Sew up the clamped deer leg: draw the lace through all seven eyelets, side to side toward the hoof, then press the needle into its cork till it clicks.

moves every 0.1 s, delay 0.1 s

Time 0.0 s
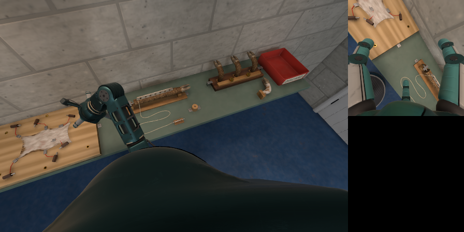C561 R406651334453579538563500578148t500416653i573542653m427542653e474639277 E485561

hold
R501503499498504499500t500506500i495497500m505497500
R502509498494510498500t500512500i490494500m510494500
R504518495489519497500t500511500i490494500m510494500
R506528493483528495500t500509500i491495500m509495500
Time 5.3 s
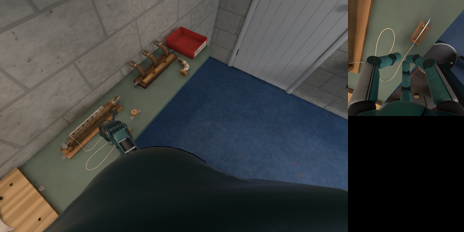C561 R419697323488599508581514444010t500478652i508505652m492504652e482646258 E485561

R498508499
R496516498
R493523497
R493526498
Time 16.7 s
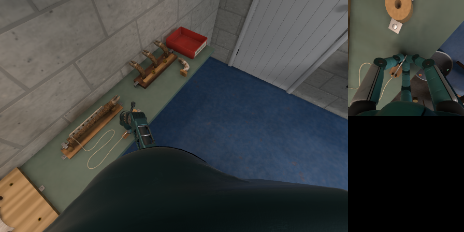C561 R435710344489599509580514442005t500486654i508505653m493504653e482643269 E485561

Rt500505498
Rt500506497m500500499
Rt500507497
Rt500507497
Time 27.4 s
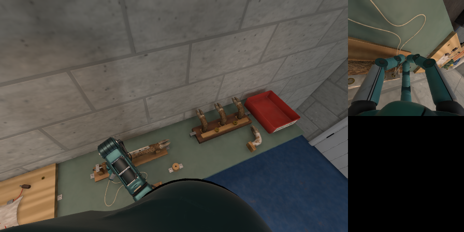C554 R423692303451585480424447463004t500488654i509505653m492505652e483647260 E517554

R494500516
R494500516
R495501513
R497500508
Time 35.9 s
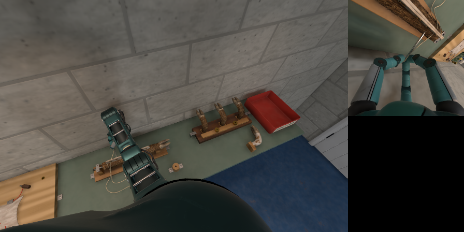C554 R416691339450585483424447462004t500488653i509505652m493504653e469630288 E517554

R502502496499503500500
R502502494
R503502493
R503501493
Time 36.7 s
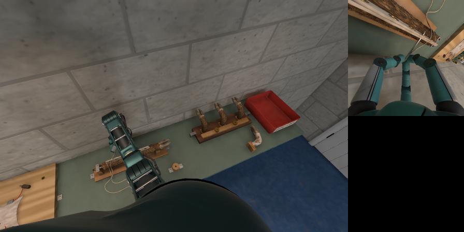C554 R418692334449585484423447465004t500488653i509505652m493504653e472634283 E517554

R506501485
R506501486
R505500488
R502500493
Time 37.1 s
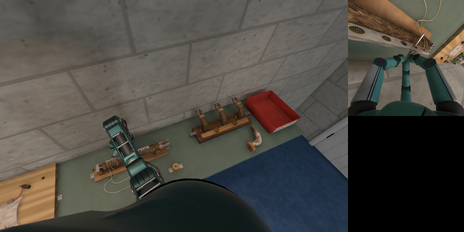C554 R420692328449585484423447465004t500488653i509505652m493504653e475638278 E517554

hold
Rt500500499
Rt500501499
hold
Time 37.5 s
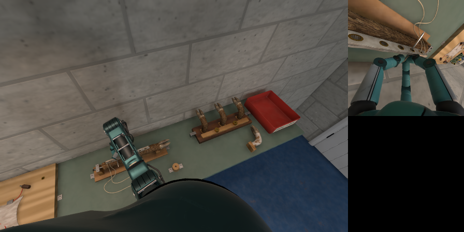C554 R421692326449585484423447465004t500486653i508504652m493504653e476639276 E517554

Rt500504498m501499499
R501500499t500505498i502501501
Rt500506498m500499499
hold
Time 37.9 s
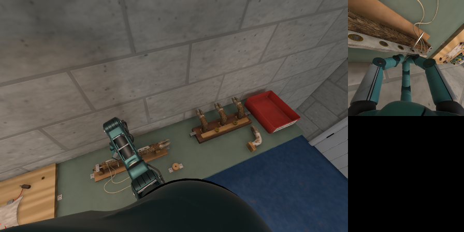C554 R421692326449585484423447465004t500487653i508504652m492504653e476639276 E517554

hold
Rt500497499i498499500m501499500
Rm502499500
Ri499499500
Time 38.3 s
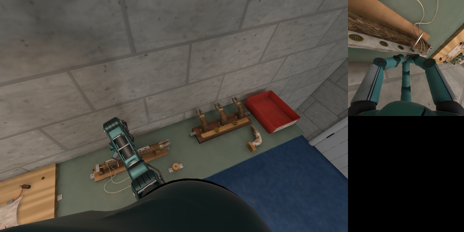C554 R421692326449585484423447465005t500487653i508504652m492505652e476639276 E517554

Rt500497500
Rt500497500m501500500
Rt500496500
Rt500496500
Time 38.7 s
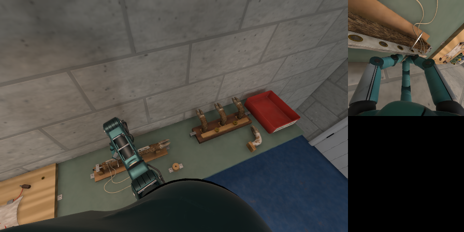C554 R421692326449585484423447465007t500482652i507504652m492504653e476639276 E517554

Rt500496500
hold
hold
hold
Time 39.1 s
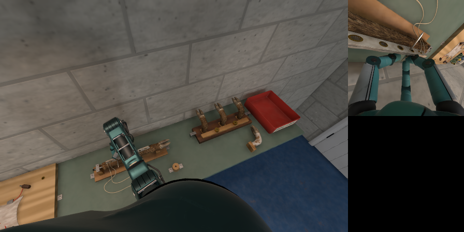C554 R421692326449585484423447465010t500477652i507504652m492505653e476639276 E517554

R503493500
R506484499
R508478492501500502500t500501501
R510479481500499504500
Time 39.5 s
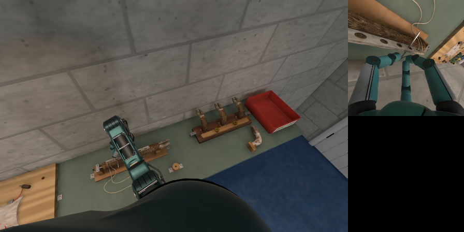C554 R423688326449585484423447465010t500477652i507504652m492505653e476639276 E517554

R513489471499498504500t500501500
R514502468497498504500
R509512478495499502500
R503516492494500499500
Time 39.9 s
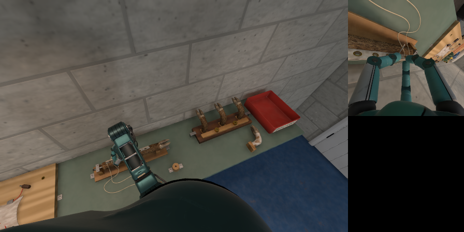C554 R428685315445581481427442465009t500478652i507504652m492505653e483644268 E517554

R499511500495500499500
R499505502
hold
hold
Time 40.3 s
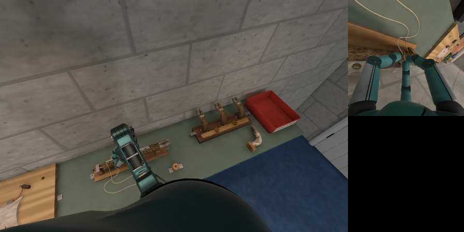C554 R428689314446581477426441468009t500478652i507504652m492505653e483644267 E517554

R501499499
hold
hold
hold
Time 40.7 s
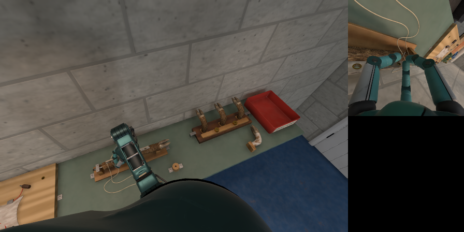C554 R428689314446581477426441468009t500478652i507504652m492505653e483645268 E517554

R498503499
R496506498
R495507497
R495506498
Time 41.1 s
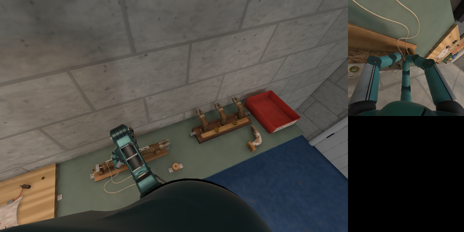C554 R427690313446581477426441468009t500478652i507504652m492505653e483645268 E517554

R497505499
R499503500
R501501501
R502501500
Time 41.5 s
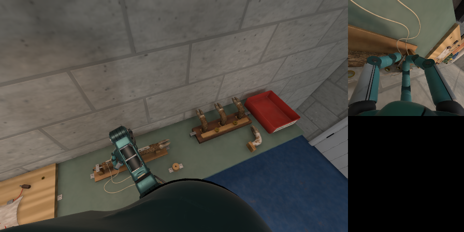C554 R426692313446581477426441468009t500478652i507504652m492505653e483645267 E517554

hold
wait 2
Rt500502501i500500501
hold
Rt500502501
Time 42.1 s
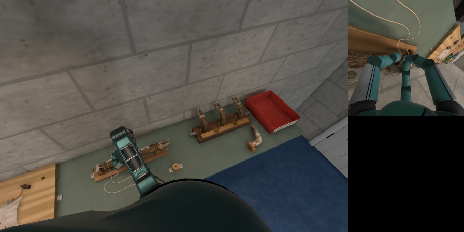C554 R427693313446581477426441468009t500479653i507504653m492505653e483645267 E517554

Rt500502501i500500499
Rt500503500
Rt500504499
Rt500505499
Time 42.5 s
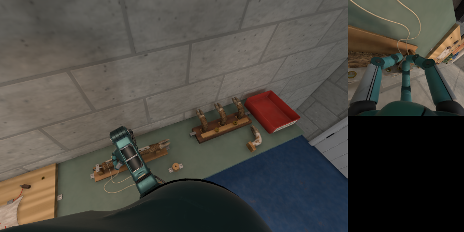C554 R427692313446581477426441468007t500482654i508504653m492504653e483645267 E517554

Rt500505499
hold
Rt500504499i499499500
Rt500505499i498499500
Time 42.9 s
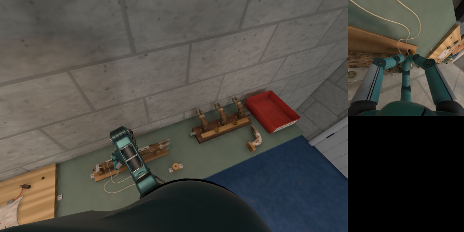C554 R427692313446581477426441468005t500486653i508505653m492504653e483645267 E517554

Rt500506498m499500500
Ri497498499
Rt500505497m498501500
Ri497498498
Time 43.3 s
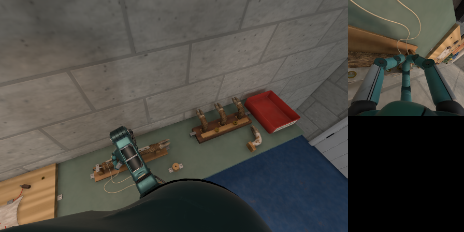C554 R427692313446581477426441468004t500488653i508504653m491505654e483645267 E517554

hold
hold
hold
hold
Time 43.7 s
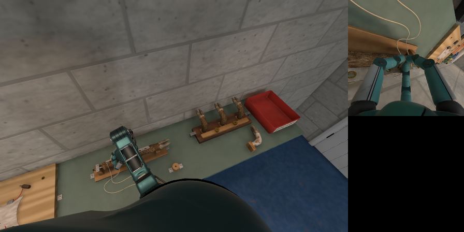C554 R427692313446581477426441468005t500488653i508504653m490506654e483645267 E517554

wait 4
R503500494
R505500488
R507500483
R508499481
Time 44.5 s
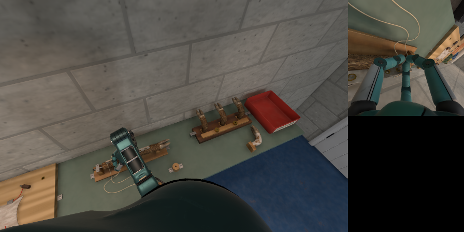C554 R428692310446581477426441468005t500488652i508504653m490506654e484646265 E517554

R509499479
R509499480
R513499488502500498500
R517500498503500497500
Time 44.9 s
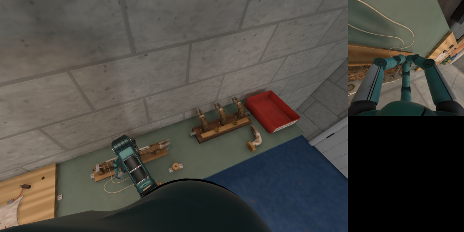C554 R431692302446581477426441468005t500488652i508504653m490506654e489648258 E517554

R518501505504501496500
R515501507503501497500
R508501504502500498500
hold
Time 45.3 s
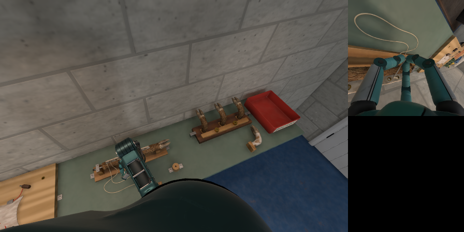C554 R438692303449584482423446465005t500488652i508504653m490506654e491649255 E517554

R500500500
hold
hold
R499500502499502500500
R499500505499503500500
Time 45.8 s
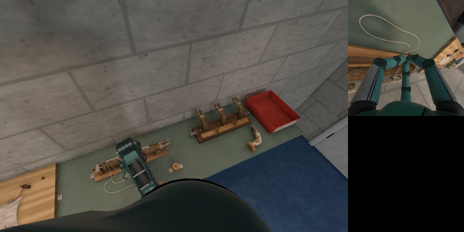C554 R439692304450585483423447465005t500488652i508504653m490506654e492649255 E517554

R499500506499503500500
R498500506
R497500507
R497500508
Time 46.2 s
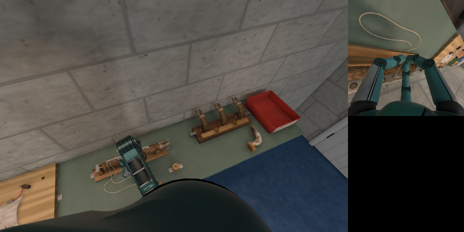C554 R438693306449585483421447468005t500488652i508504653m490506654e491649257 E517554

R496500510
R495501512
R494501514
R494501514
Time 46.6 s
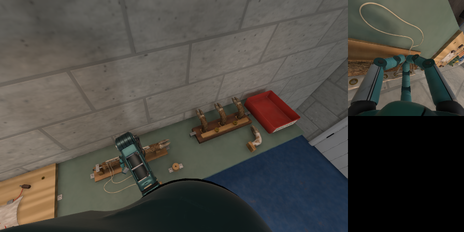C554 R436693310449585483421447468005t500488652i508504653m490506654e488648261 E517554

R495500514
R496500512
hold
R499500502
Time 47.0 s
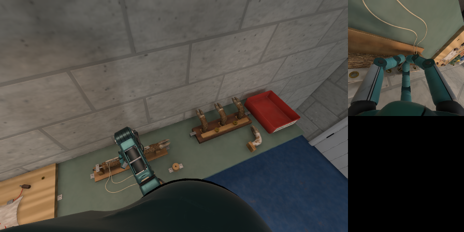C554 R434693315450585483421447468005t500488652i508504653m490506654e485646265 E517554

hold
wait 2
R500500499
hold
hold
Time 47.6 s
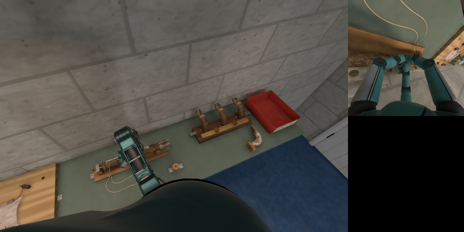C554 R434693316450585483421447468005t500488652i508504653m490506654e485646266 E517554

hold
Rt500497499i499500499m504498498
hold
Rt500497500
Rt500497500m503498499
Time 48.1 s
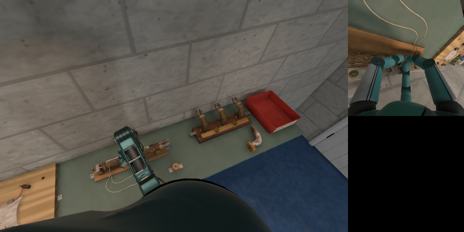C554 R434693316450585483421447468005t500485652i507504652m492505653e485646266 E517554

Rt500497500m502499500
Rt500497500m501499500
Rt500496501
hold
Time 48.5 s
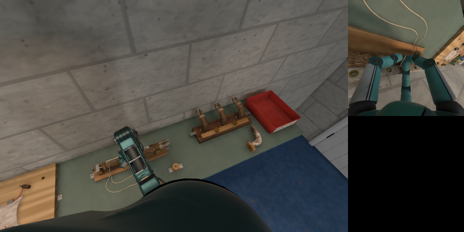C554 R434693316450585483421447468008t500481652i507504652m493504653e485646266 E517554

Rt500498500
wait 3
R503494501
R505487502501500500500
R503479503505500502500
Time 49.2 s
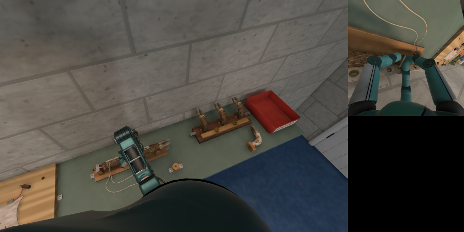C554 R434692316450585483421447468009t500479652i507504652m493504653e485646266 E517554

R500476505508499503500
R493482517504497502500
R487492530497495499500
R485502534494495497500
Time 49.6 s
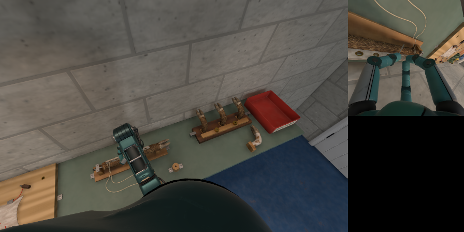C554 R434684320447584488423447463009t500479652i507504652m493504653e485645267 E517554

R487509528494496497500
R493513515
R499512504499500499500
R501508499
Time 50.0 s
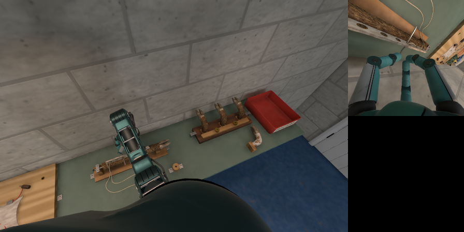C554 R429687330451585479424447463009t500479652i507504652m493504653e478638279 E517554

hold
hold
hold
hold
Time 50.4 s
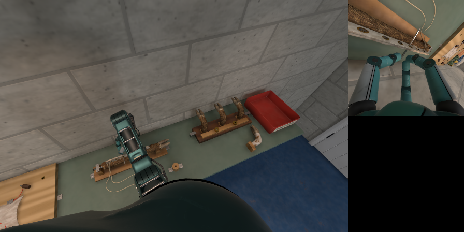C554 R429689331452585479423447463009t500479652i507504652m493504653e477638281 E517554

hold
hold
hold
R499503499
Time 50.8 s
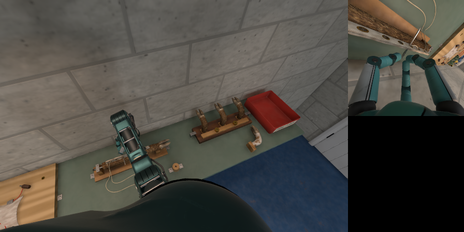C554 R429689330452585479423447463009t500479652i507504652m493504653e477638280 E517554

R497506498501499501500
R496507498
R496506498501499500500
R498505498
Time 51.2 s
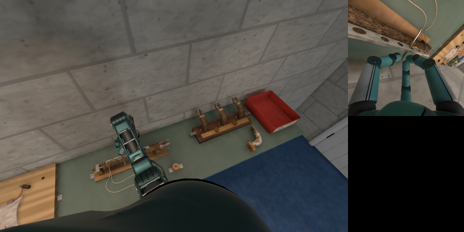C554 R428691330451585479424447462009t500479652i507504652m493504653e478638279 E517554

hold
R501502501
hold
R501501501
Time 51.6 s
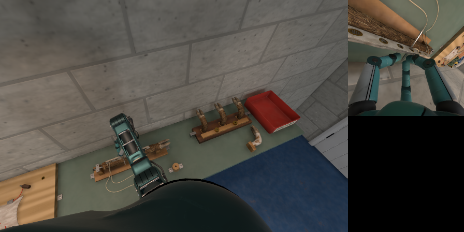C554 R427692329452585479424447462009t500479652i507504652m493504653e477638279 E517554

hold
hold
hold
Rt500502501
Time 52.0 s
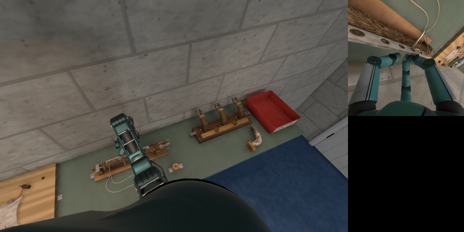C554 R428692330452585479424447462009t500479652i507504652m493504653e477638279 E517554

hold
Rt500502501
Rt500502501
Rt500503501
hold
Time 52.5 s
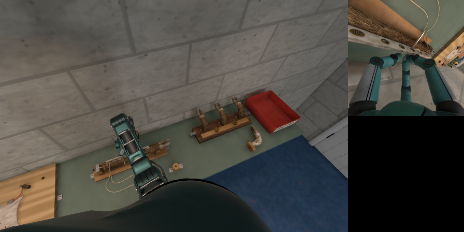C554 R428692330452585479424447462008t500481654i507504652m493504653e477638279 E517554

Rt500504499
Rt500505499
Rt500505499
Rt500505499
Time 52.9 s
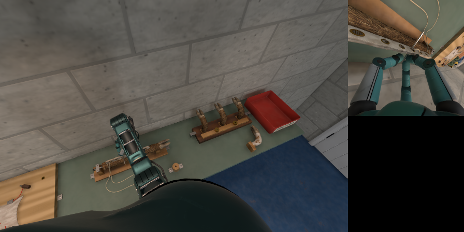C554 R428692330452585479424447462005t500485654i507504652m493504653e477638279 E517554

Rt500506498
Rt500508497i499500501
Rt500509496i498499500
Rm501500499
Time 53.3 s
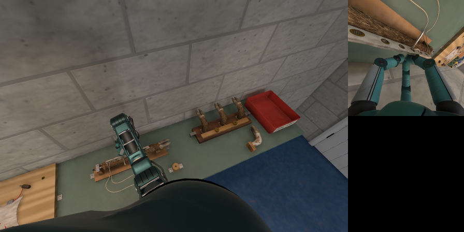C554 R428692330452585479424447462004t500487654i508504653m492504653e477638279 E517554

hold
Rt500508496
hold
hold
R497500507
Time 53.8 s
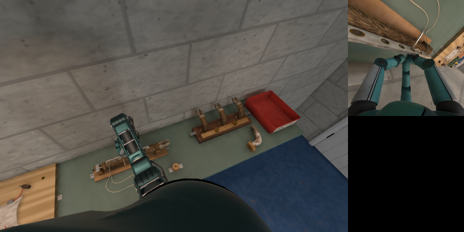C554 R428692330452585479424447462004t500488653i508504653m492505653e477638279 E517554

R494499514
R492498520
R491498521501500500500
R491495521504500502500
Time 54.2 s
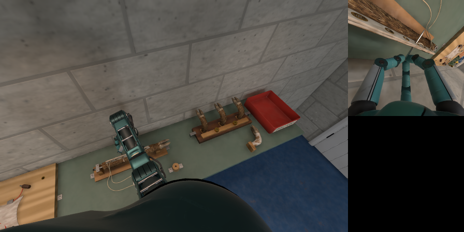C554 R425692335452585479424447462004t500488653i508504653m492505653e475635284 E517554

R492490519508500503500
R497485511513500505500
R502481501517500507500
R506480495518500507500
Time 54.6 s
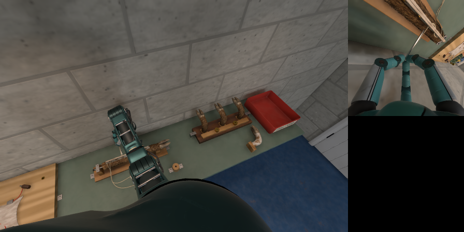C554 R422688342448584488427448456004t500488653i508504653m492505653e474634285 E517554

R507479494517500507500
R506479494517500508500
R507479495516499509500
R512478496514497511500
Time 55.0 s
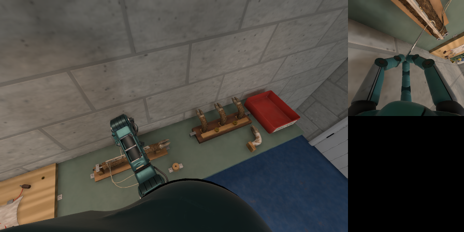C554 R424679341439579509432454443004t500488653i508504653m492505653e482643272 E517554

R516477497511495513500
R521478498506493515500
R523480499502491516500
R525482500500491516500
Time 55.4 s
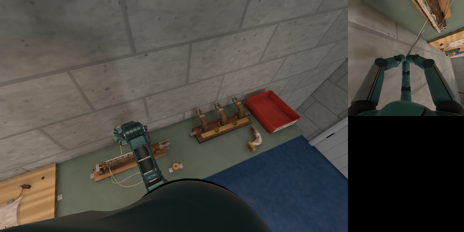C554 R430669340425564516445452432004t500488653i508504653m492505653e491647263 E517554

R524483500501492517500
R524483500502494518500
R524483499503496518500
R523484499505498518500
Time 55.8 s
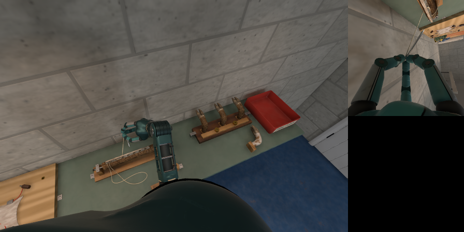C554 R440661340410543507466442426004t500488653i508504653m492505653e498648261 E517554

R522485498506500518500
R522485499506502517500
R521485499507503517500
R520485499508505516500
